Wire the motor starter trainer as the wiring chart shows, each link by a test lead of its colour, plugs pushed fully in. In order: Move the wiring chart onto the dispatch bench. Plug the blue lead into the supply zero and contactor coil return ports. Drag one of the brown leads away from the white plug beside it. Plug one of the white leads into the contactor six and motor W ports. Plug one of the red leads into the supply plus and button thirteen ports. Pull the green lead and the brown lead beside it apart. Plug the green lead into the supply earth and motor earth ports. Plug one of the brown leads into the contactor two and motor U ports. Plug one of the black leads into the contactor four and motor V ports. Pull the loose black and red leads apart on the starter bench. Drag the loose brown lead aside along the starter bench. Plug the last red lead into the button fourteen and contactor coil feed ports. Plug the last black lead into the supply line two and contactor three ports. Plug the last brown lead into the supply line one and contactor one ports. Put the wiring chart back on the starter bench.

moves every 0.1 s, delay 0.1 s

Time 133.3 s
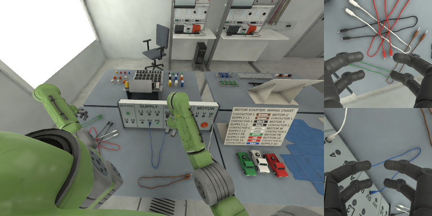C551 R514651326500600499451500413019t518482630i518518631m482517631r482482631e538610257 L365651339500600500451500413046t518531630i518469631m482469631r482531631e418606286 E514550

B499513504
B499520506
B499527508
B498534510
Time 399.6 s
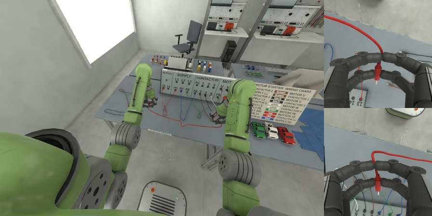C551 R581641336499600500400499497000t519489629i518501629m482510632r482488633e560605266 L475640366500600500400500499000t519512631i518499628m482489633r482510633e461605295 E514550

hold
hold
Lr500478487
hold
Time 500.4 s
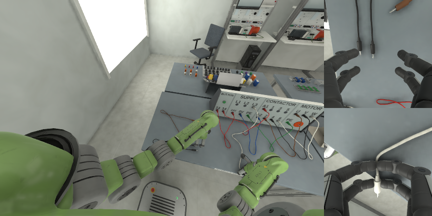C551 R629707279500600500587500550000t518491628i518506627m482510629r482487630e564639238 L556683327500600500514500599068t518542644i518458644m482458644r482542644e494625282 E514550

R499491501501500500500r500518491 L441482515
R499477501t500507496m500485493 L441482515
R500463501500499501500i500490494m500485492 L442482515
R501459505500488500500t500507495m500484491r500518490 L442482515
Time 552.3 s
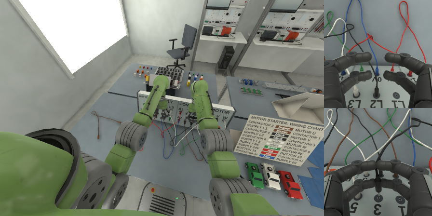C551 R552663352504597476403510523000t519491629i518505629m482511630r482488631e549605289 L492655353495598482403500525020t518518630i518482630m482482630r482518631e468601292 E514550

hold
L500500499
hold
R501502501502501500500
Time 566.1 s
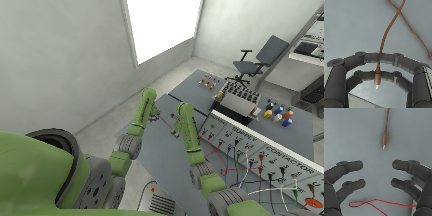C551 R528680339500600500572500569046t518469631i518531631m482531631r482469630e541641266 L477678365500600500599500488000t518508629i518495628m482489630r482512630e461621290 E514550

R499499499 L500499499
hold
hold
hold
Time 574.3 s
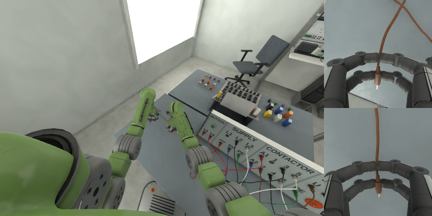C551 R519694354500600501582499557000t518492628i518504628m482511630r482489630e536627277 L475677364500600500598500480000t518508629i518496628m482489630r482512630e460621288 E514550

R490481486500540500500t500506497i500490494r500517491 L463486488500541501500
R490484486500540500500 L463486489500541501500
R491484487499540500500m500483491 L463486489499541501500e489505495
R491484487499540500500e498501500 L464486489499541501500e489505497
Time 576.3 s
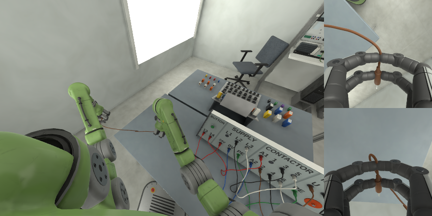C551 R499661328501600501441501420000t518493628i518504628m482511631r482489631e530627264 L401651343501600501400501494000t518507629i518496628m482489630r482512630e436616280 E514550

L502499499
hold
hold
hold
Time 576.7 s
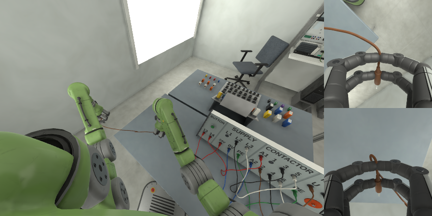C551 R498661328501600500440500420000t518493628i518504628m482511631r482489631e530626263 L400651343500600501400500495000t518507629i518496628m482489630r482512630e436616280 E514550

L500498497
hold
hold
hold
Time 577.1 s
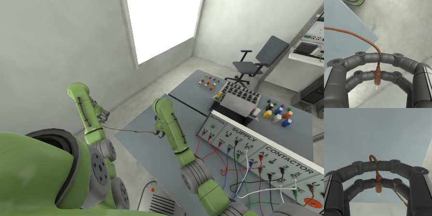C551 R498661328501600500440500420000t518493628i518504628m482511631r482489631e530626264 L400651343500600501400500495000t518507629i518496628m482489630r482512630e437616280 E514550

R497493494500517501500 L486494495500517500500
R492486489500534501500 L473489491500531500500
R490483485500540501500 L479491492500524500500
R490483485500540500500 L492496495
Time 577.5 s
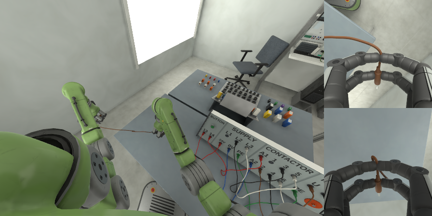C551 R496658326500600500423500436000t518493628i518504628m482511631r482489631e530624262 L394649341500600500401500517000t518507629i518496628m482489630r482512630e433614280 E514550

R490484485500541500500 L500498498500502501500
R491484486500541500500
R491484487499540500500
R492485488499537500500
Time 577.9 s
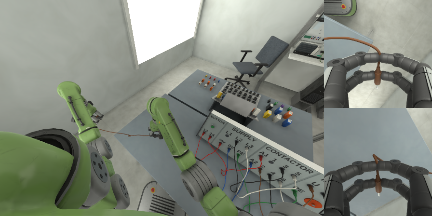C551 R492652321500600501401500490000t518493628i518504628m482511631r482489631e530618259 L393648341500600500403500525000t518507629i518496628m482489630r482512630e433613281 E514550

R494490491500524500500 Le500497499
hold
hold
R502500499499500501500
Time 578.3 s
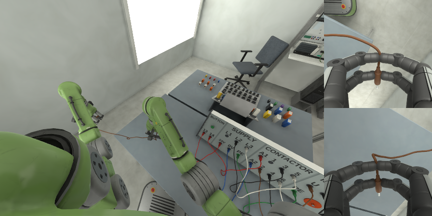C551 R490648318500600500403500525000t518493628i518504628m482511631r482489631e529614257 L392648341500600500403500525000t518507629i518496628m482489630r482512630e433613281 E514550

hold
hold
hold
hold
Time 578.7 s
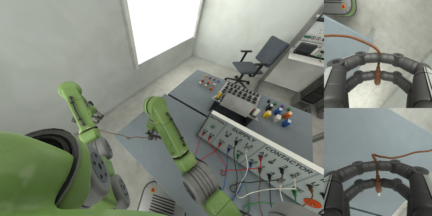C551 R490648318499600499403499525000t518493628i518504628m482511631r482489631e529614257 L393648341500600500403500525000t518507629i518496628m482489630r482512630e433613281 E514550

B499498496
B495490486
B490478470
B484467454
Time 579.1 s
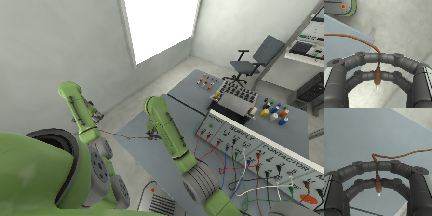C551 R491649317500600499403500525000t518493628i518504628m482511631r482489631e530614257 L394649340500600500403500525000t518507629i518496628m482489630r482512630e434613279 E514550

R508497495501500501500 B479459441
B475453433
B473450428
B472449427
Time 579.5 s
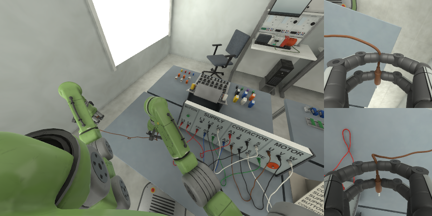C551 R490648317499600500403499525000t518493628i518504628m482511631r482489631e526614258 L393648340499600500403499525000t518507629i518496628m482489630r482512630e429613279 E514550

B474452430
B477457437
B481465448
B487474462
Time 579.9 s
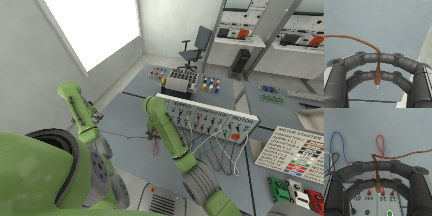C551 R489648318499600500403499525000t518493628i518504628m482511631r482489631e525614260 L392648341499600500403499525000t518507629i518496628m482489630r482512630e429613282 E514550

B493485478
hold
R495501502
hold
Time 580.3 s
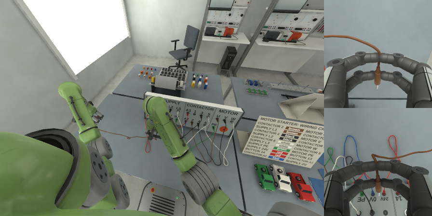C551 R489648318499600500403499525000t518493628i518504628m482511631r482489631e527614258 L392648341499600500403499525000t518507629i518496628m482489630r482511630e431613282 E514550

hold
hold
hold
hold
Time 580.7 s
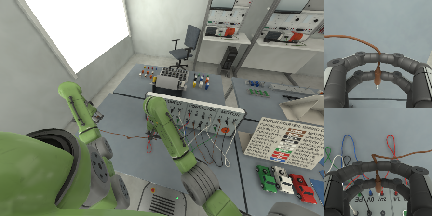C551 R490648317499600500403499525000t518493628i518504628m482511631r482489631e530614257 L393649340500600500403500525000t518507629i518496628m482489630r482511630e434613280 E514550

hold
hold
hold
hold
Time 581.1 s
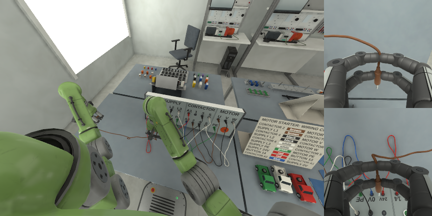C551 R489648318499600500403499525000t518493628i518504628m482511631r482489631e529614257 L392648341500600500403500525000t518507629i518496628m482489630r482511630e433613281 E514550

R525502509498500501500 L525501510499500500500
R549504519496500501500 L549503522497500501500
R562506524494500501500 L563504526496500502500
R562506523494500501500 L563504525497500501500
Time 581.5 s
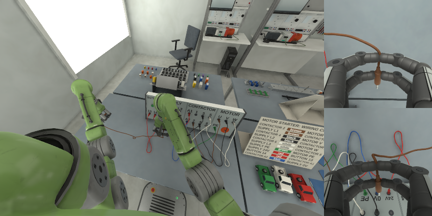C551 R502650323498600496403500525000t518493628i518504628m482511631r482489631e533614259 L405650347499600497403499525000t518507629i518496628m482489630r482511630e438613283 E514550

R560506520495500501500 L562505520497500500500
R559506516495500501500 L561505516497500500500
R560505514495500501500 L562505511497500500500
R561505512495500501500 L563505507497500500500
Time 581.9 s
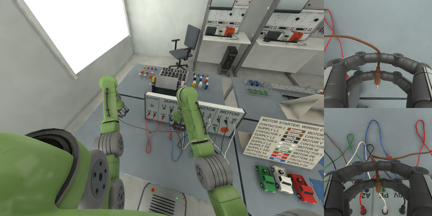C551 R527653331496599487403499525000t518493628i518504628m482511631r482489631e540610264 L430652355497600492403499525000t518507629i518496628m482489630r482511630e445610286 E514550

R562505513495500500500 L565504505497500500500
R559506512496500500500 L566504504496500500500
R538503508498500500500 L566505503496500500500
R514501502 L565505502497500500500
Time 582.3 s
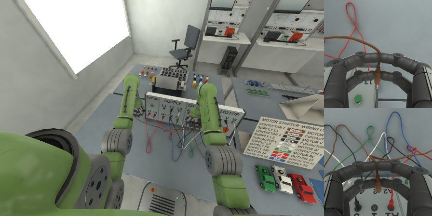C551 R551655337494598480403499526000t518493628i518504628m482511631r482489631e550606272 L457655358496599487403499525000t518507629i518496628m482489630r482511630e454607289 E514550

L564505500497500500500
L562505501497500499500
L557508505497500499500
Re500490501 L550511512498500499500e525501526
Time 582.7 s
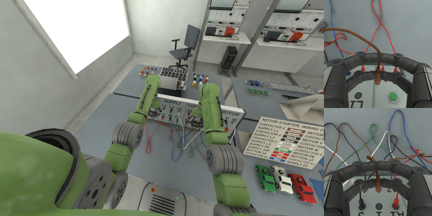C551 R552655337495598480403500525000t518493628i518504628m482511631r482489631e551606273 L484657358495598482403499525000t518507629i518496628m482489630r482511630e464603295 E514550

L534514519
L518515522500500499500
L506510514
L500503505
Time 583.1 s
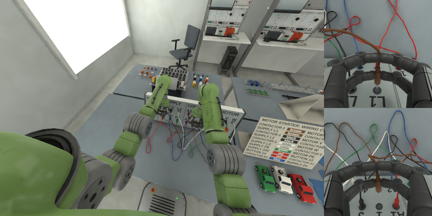C551 R552656337495598480403500525000t518493628i518504628m482511631r482489631e550604272 L496664366494597479403500525000t518507629i518496628m482489630r482511630e472603305 E514550

hold
hold
hold
hold
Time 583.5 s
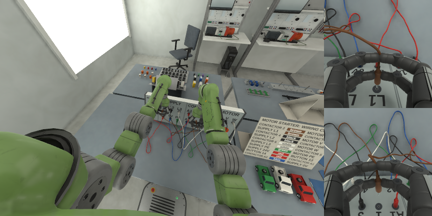C551 R552656337495598480403500525000t518493628i518504628m482511631r482489631e551604272 L497664366495598480403500525000t518507629i518496628m482489630r482511630e473604306 E514550

R501500500
L499500500
hold
L499499499
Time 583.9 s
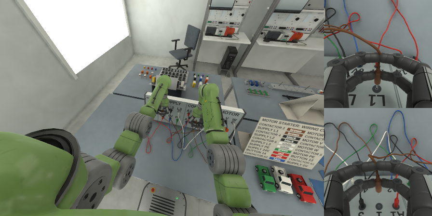C551 R552656337495598480403500525000t518493628i518504628m482511631r482489631e550604272 L496664366495598480403500525000t518507629i518496628m482489630r482511630e473604306 E514550

hold
hold
hold
L502503502501499501500
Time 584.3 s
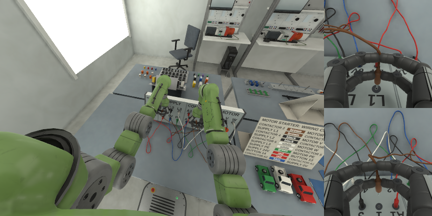C551 R552656337495598480403500525000t518493628i518504628m482511631r482489631e551604272 L496664367495598480403500525000t518507629i518496628m482489630r482511630e473604307 E514550

L504507505501498501500
L504508506501498500500
L502507504
L501505503
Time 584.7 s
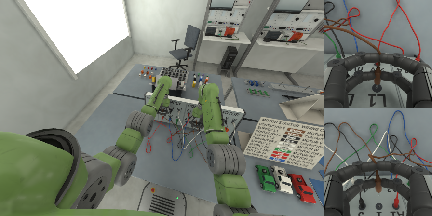C551 R552656337495598480403500525000t518493628i518504628m482511631r482489631e550604272 L498667369495598480403499523000t518507629i518496628m482489630r482511630e474605308 E514550

L501503504
L502500505
L502499505
L502499506
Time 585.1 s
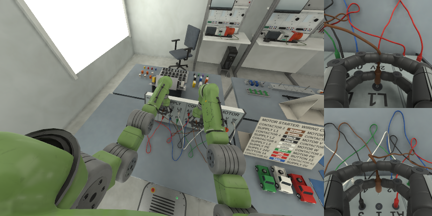C551 R552656337495598480403500525000t518493628i518504628m482511631r482489631e551604272 L498668371495598481403499523000t518507629i518496628m482489630r482511630e474605311 E514550

L502500507
L502502508
L502501508501500500500
L502500506
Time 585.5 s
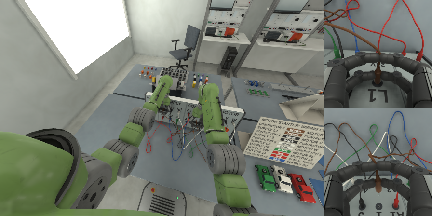C551 R552656337495598480403500525000t518493628i518504628m482511631r482489631e551604273 L499669375495598481403499523000t518507629i518496628m482489630r482511630e476603314 E514550

hold
hold
L500499501500500500500t500495497i500509495m500513493r500486493
L500499499t500501500i500500499m500505497r500494497
L500499499t500508502i500491502m500497500r500503500
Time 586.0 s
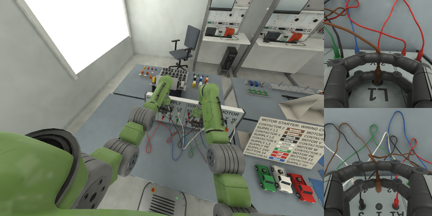C551 R552656337495598480403500525000t518493628i518504628m482511631r482489631e551604274 L499669375495598481403499523000t518507629i518496628m482489630r482511630e476603315 E514550

L500498499t500510502i500487502m500494500r500506500
L500493499t500509501i500488501m500493500r500506500
R500499499 L499488497t500504501i500494501
R501500501 L498482492t500501500m500498500r500501500
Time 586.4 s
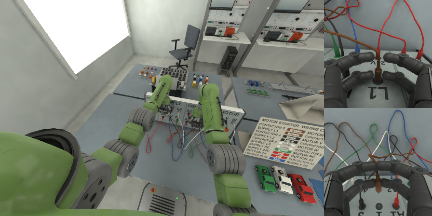C551 R552656337495598480403500525000t518493628i518504628m482511631r482489631e550604272 L499668374495598481403499523016t518517630i518485630m482484630r482516630e475603313 E514550

R502503505 L496478486
R505509517 L493477475m500501500
R508515528500500500500 L490479463
R508517530 L487485454498502500500
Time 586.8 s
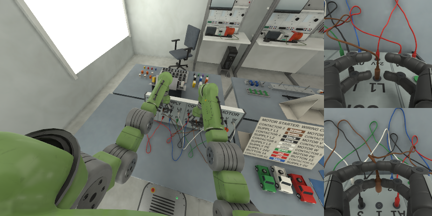C551 R553658341495598480403500525000t518493628i518504628m482511631r482489631e551604276 L498660369495598482403499523020t518518630i518482631m482482630r482518630e474601308 E514550

R507516525 L487491452497503500500
R504509514 L491496467
L496498485
hold
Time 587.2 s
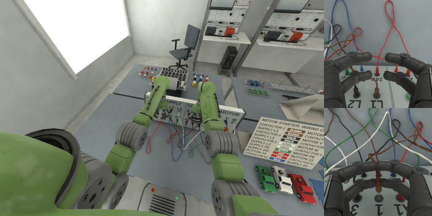C551 R556664351494597478403500525000t518493628i518504628m482511631r482489631e553606287 L493656353495598482403500525019t518518630i518482631m482483630r482518630e468601292 E514550

hold
hold
R500500499
L500499498
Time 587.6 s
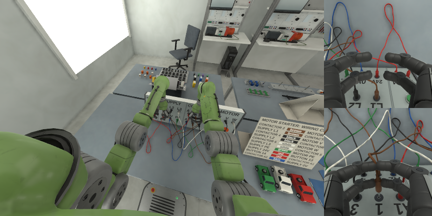C551 R556664351495598480403500525000t518493628i518504628m482511631r482489631e553606286 L493656352494598480403500525019t518518630i518482631m482483630r482518630e468600292 E514550

L500499497
hold
hold
hold
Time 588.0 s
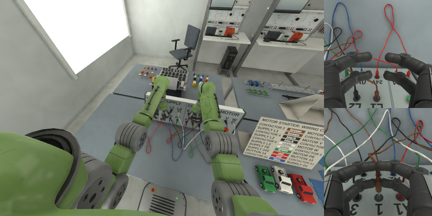C551 R556664351495598480403500525000t518493628i518504628m482511631r482489631e553606286 L493656352494598480403500525019t518518630i518482631m482483630r482518630e468600292 E514550

R501503503501502499500
R501506507502503499500
R501506507502503499500
R501505505
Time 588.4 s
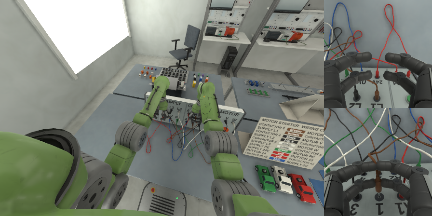C551 R556666353495598481404500528000t518493628i518504628m482511631r482489631e553607287 L493656352494598480403500525019t518518630i518482631m482483630r482518630e468600292 E514550

R501504504
R501503503
R501500504
R502499505
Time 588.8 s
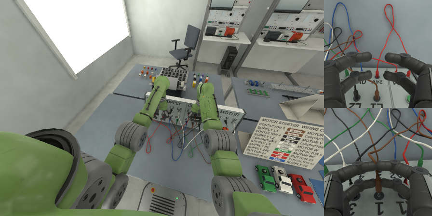C551 R557668355495598482404501529000t518493628i518504628m482511631r482489631e553608289 L493656352494598480403500525019t518518630i518482631m482483630r482518630e468600292 E514550

R502500506
R502501507
R503501508
R503501508
